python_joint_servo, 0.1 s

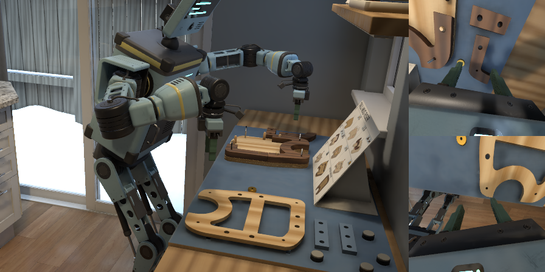R joints 102 67 -68 120 -86 103 21, 408 -327 155, 0 0 -100, 52 -85 0, 60. L joints 125 52 -105 85 99 -87 41, 548 363 129, 0 0 -100, -17 99 1, 64. Torso joints 450. Base. Camera 843 -1482 638, -35 88 -33, 92 39 5
right.servo_j([1.776, 1.172, -1.185, 2.103, -1.509, 1.801, 0.374])
right.gripper.move(0.060)
left.servo_j([2.183, 0.912, -1.837, 1.487, 1.719, -1.512, 0.721])
left.gripper.move(0.064)
torso.move(0.450)
base.move(0.000, 0.000, 0.000)

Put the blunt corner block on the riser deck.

left.servo_j([2.140, 0.934, -1.842, 1.537, 1.688, -1.465, 0.743])
